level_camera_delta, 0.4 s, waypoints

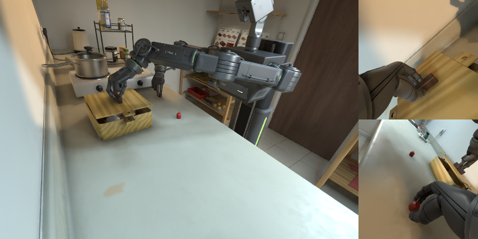R -82 382 913, 0 100 0, -9 0 -100, 28, tips 12 19 104, 20 60 105, 5 60 105, -8 34 56, -18 33 50. L -223 280 617, -12 99 -6, 80 13 58, 11, tips 13 -28 104, 20 -51 105, 5 -51 105, -8 -34 48, -18 -34 44. Base. Camera 403, 4 52 86, 100 -7 0

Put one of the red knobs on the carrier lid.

R500502500500500500474t500509500i500490500m500490501r500500501l500500500 L500499500500500500489t502480492i498511496m500509496r500499499l500499499 B500500500
